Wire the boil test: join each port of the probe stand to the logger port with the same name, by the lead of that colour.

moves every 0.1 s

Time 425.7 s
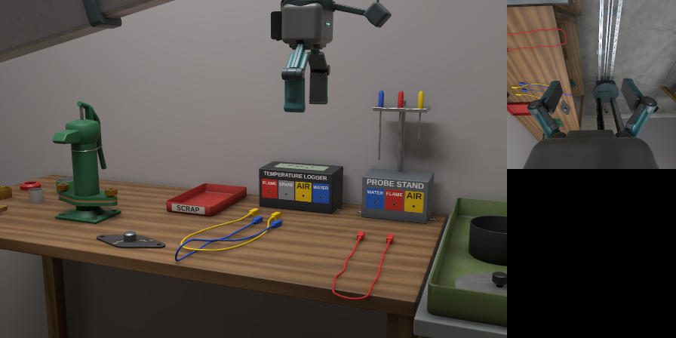C512 R519523449500600500463500407096e495473452

hold
B504500504
B516500513
B531499524
B545498535
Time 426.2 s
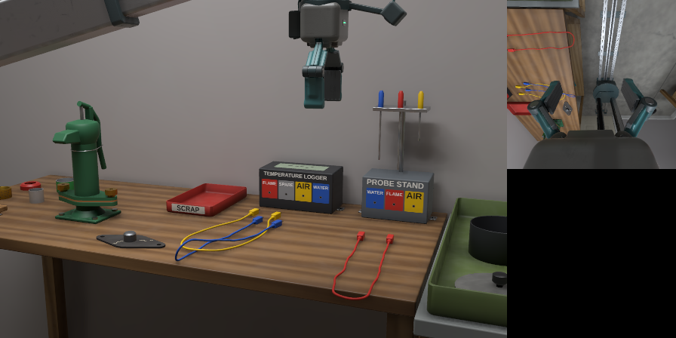C512 R528523457500600500467500406096e502473457

B554498543
B558496547
B557493546
B551492542
B541493534
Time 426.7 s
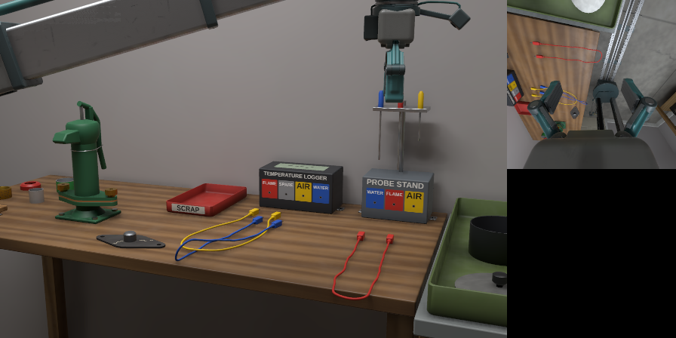C512 R557523482500600500483500401096e530473479

B527495524
B512497511
hold
hold
hold
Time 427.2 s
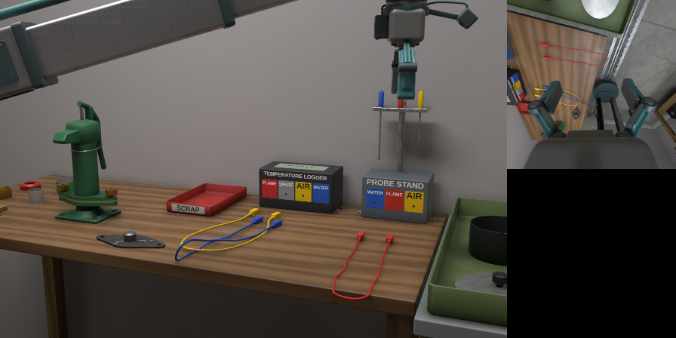C512 R560523488500600500486500401096e537473485

hold
hold
hold
hold
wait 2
R499508507501494499460
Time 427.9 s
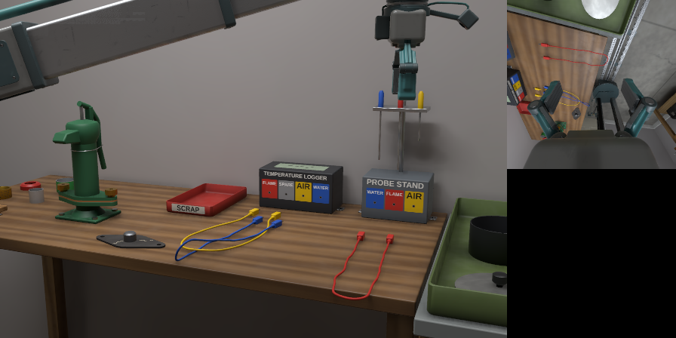C512 R561523488500600500486500401096e537473485

R498518516501487498460
R496531528502478496460
R495540537503471495460
R494548542504466494460
R494551545504464493463
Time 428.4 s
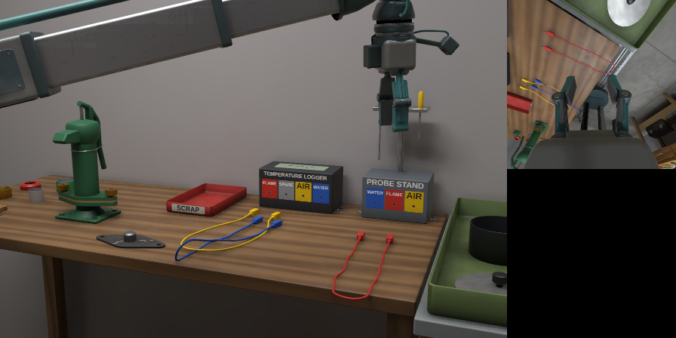C512 R559536499505600504518503402047e532484493

R494553547504463493500
R494552547504462493500
R493553548505462493500
R493553547505462493500
R493552547505462493500
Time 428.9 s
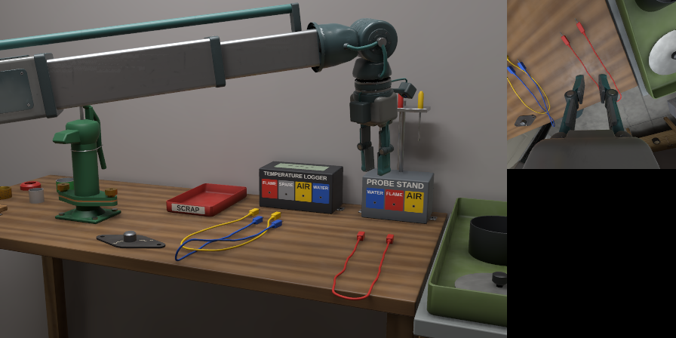C512 R557559519510598515568504427024e527505506

R493550546504463493500
R494545541503468494500
R495538535503474495500
R496529525502483497500
R497520518
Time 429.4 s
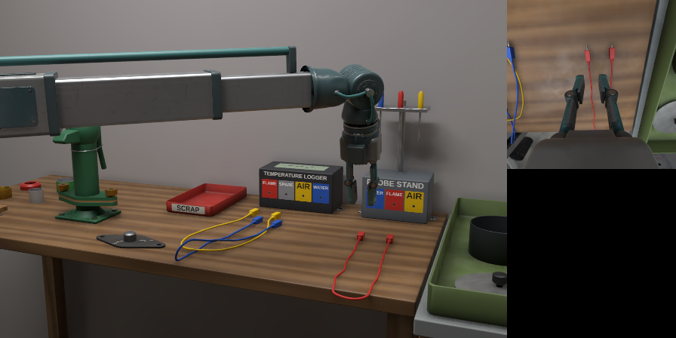C512 R554577536509597524593500463024e525523516

R498511510
hold
hold
hold
hold
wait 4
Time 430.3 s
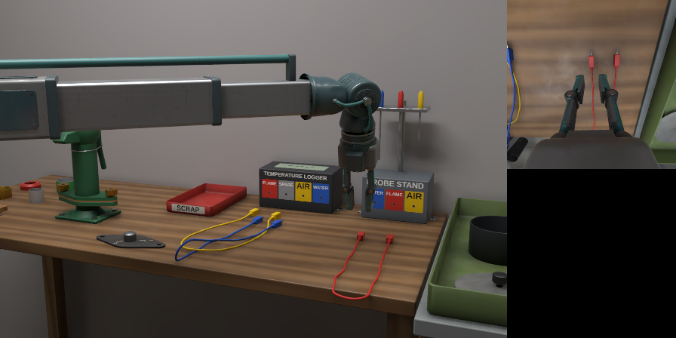C512 R554580538509597524594500466024e525525518

R501507503
R503516507
R504526512
R505533514500499500500
R504533512
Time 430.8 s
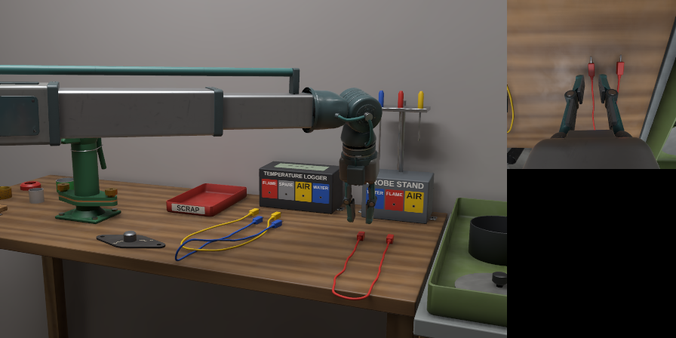C512 R555589542509597524594500466024e526531521

R503531508
R501524504
R500517502
hold
R500504500
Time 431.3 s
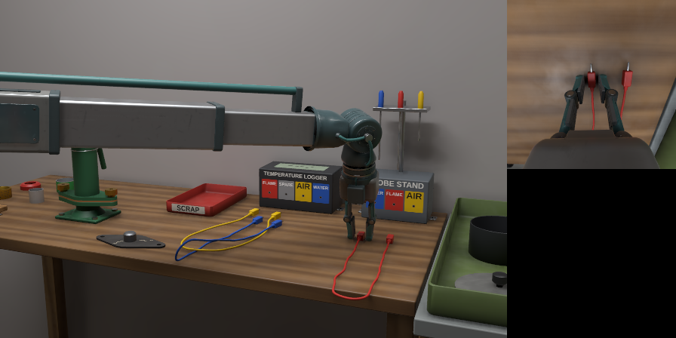C512 R556597544509597524594500466024e527540523

R500501500
R500500500500500500476
hold
hold
hold
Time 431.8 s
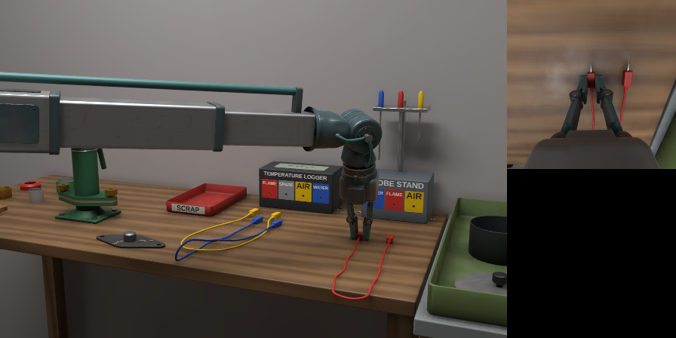C512 R556597544509597524594500466012e527541523

hold
hold
hold
hold
R501490501
R504480504
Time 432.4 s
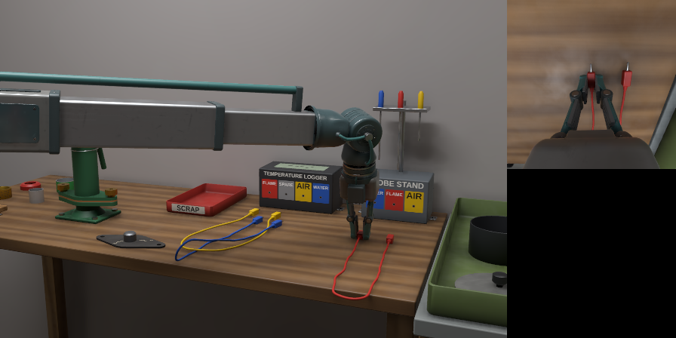C512 R556596544509597524594500466012e527540523

R514475515500502500500
R526478527500503500500
R537487538500504500500
R541494543500504500500
R538499541
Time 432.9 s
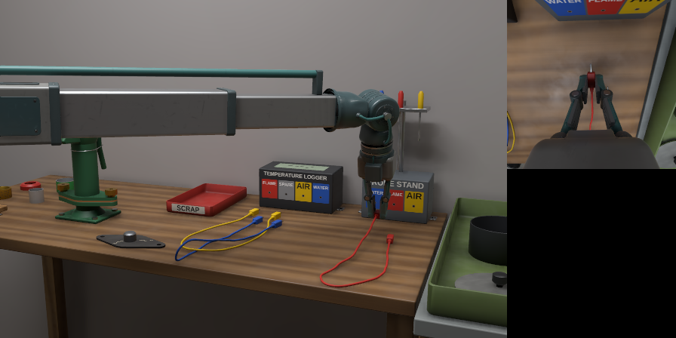C512 R568589557509597524593500462012e538533533

R532500537
R522500528
R514500520
R506500511
R503500505501501500500
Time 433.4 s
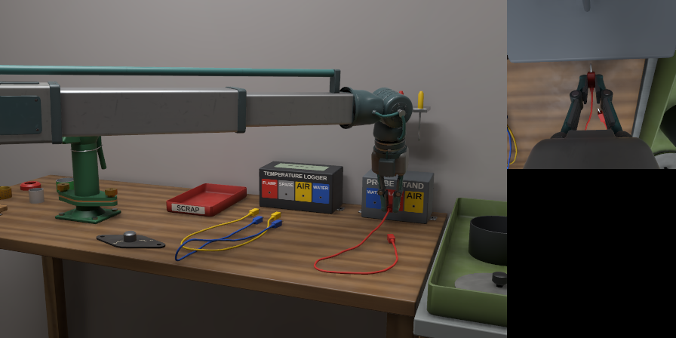C512 R576589567510597524592500462012e547533544

hold
hold
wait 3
R501500502499500500500
R502501505
R504501509
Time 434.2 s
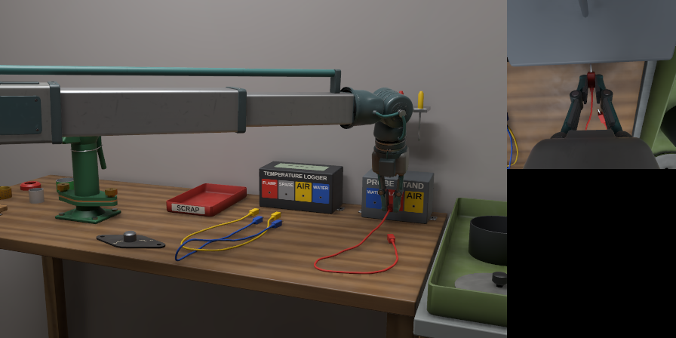C512 R576589568510597524592500461012e548533545

R505500512
R506500513
R506500514500500499500
R507500516
R507500516
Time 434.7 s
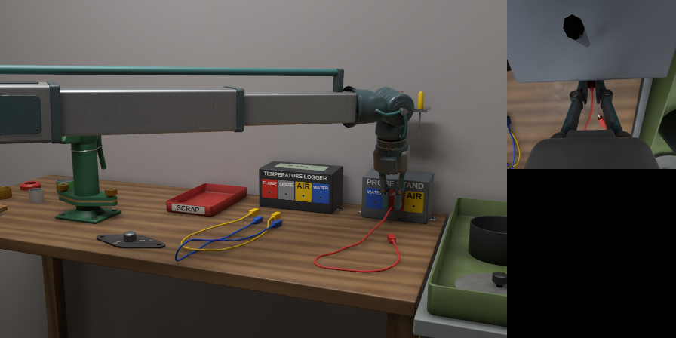C512 R578589571510597522592500461012e550533549

R506501512501500499500
R503501505
R501501500
R499501497
R499500497
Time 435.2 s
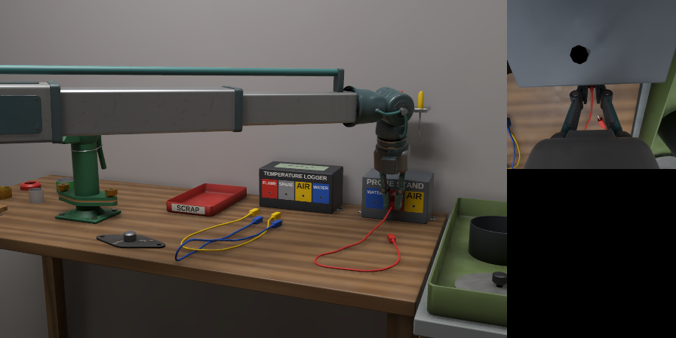C512 R578589572510597523592500461012e549533550

hold
hold
R498500498500500500512
hold
hold
R499500498
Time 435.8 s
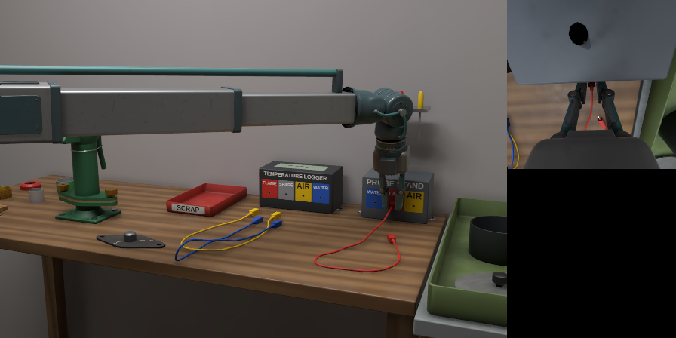C512 R578589571511597524592499461021e549533549

hold
hold
hold
hold
R496491497
R490482494
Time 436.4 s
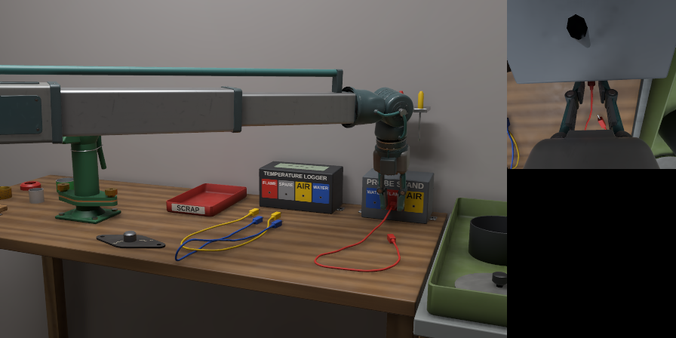C512 R578589571511597523592499461024e549533549

R474478491500501500500
R457481490500503500500
R443489490500504501500
R436495491500505501500
R433499492500506500500
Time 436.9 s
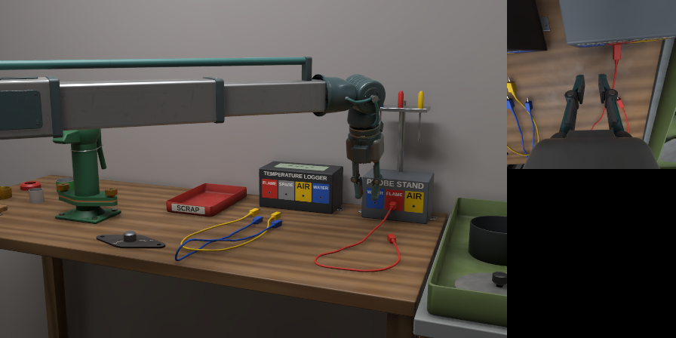C512 R560582567511597523590500457024e531527545

R432500492500506500500
R432500492500506500500
R433500493500506501500
R433501493500506501500
R435501493500506501500
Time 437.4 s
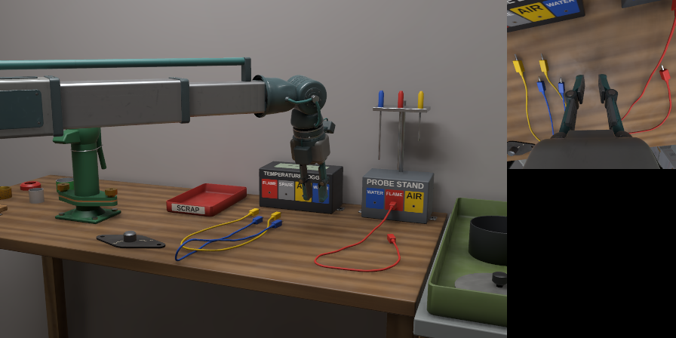C512 R531582564513597522586500449024e501527541

R441503495500505500500
R451505497500505500500
R464507498
R475506500500502501500
R486504500
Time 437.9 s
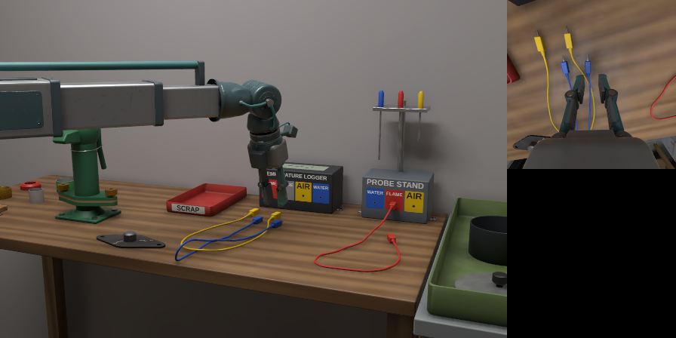C512 R511584563515597521583500444024e481529539

hold
hold
hold
R503508504500501500500
R506517508
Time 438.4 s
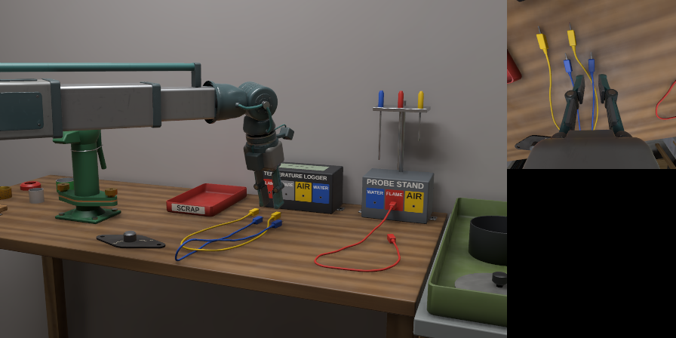C512 R510586563514597521582500443024e480529539

R507526511500501499500
R506530510
R504526506
R502520503
R501511501
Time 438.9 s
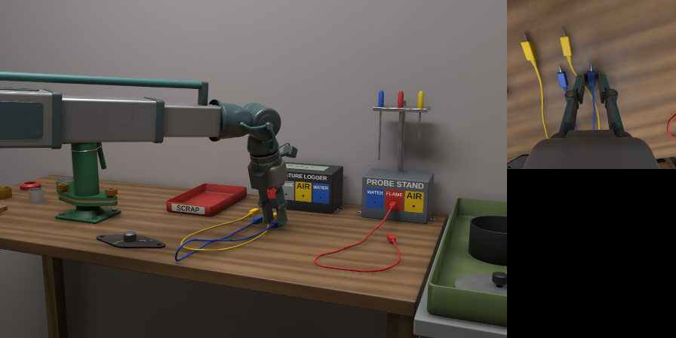C512 R512596566515597521582500443024e482539542

hold
hold
R500501500500500500476
hold
hold
R500501500
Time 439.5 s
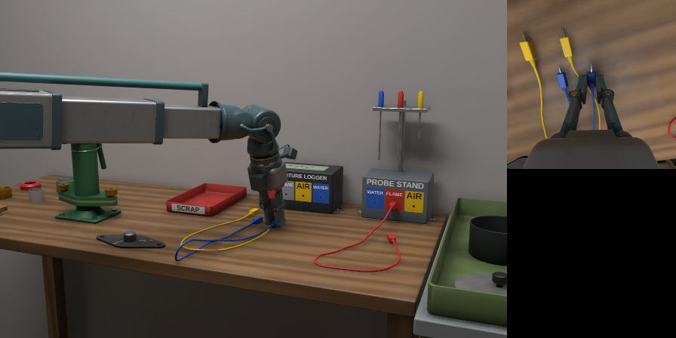C512 R512597567515597521582500443013e482540542

hold
hold
hold
hold
R500492500
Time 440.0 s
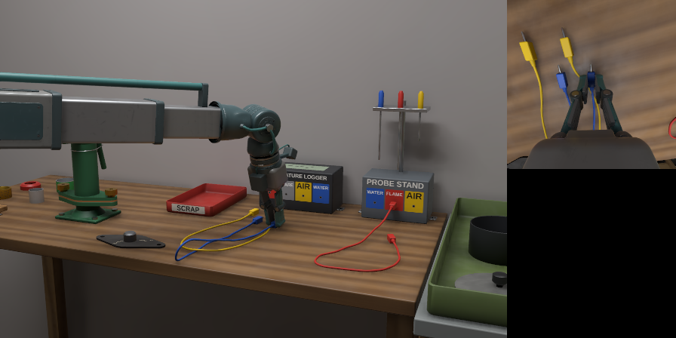C512 R512597566515597521582500443012e482540542

R502481501500499500500
R507468504500496500500
R515462508500493500500
R529468515500490500500
R541479522500489500500
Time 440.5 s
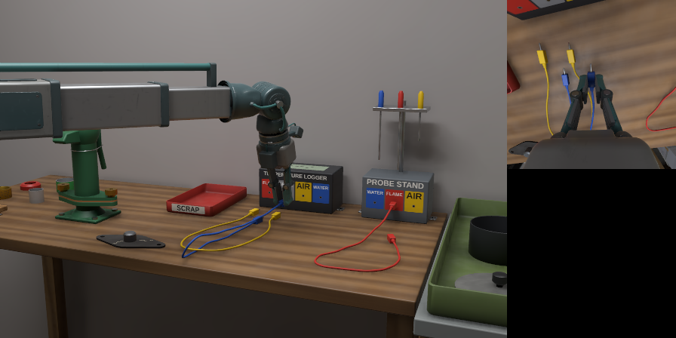C512 R518584570513597522586500450012e487530544

R547493527500489500500
R547502529500490500500
R537509528501492500500
R527514526501495500500
R516514520
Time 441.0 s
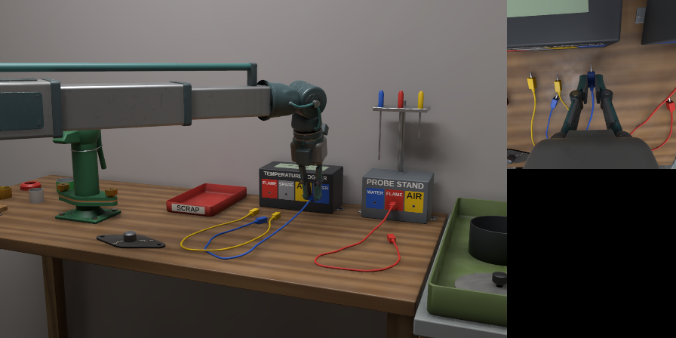C512 R535586581510597524592500461012e506530555

R509511514
R504507507
hold
R500501501
hold
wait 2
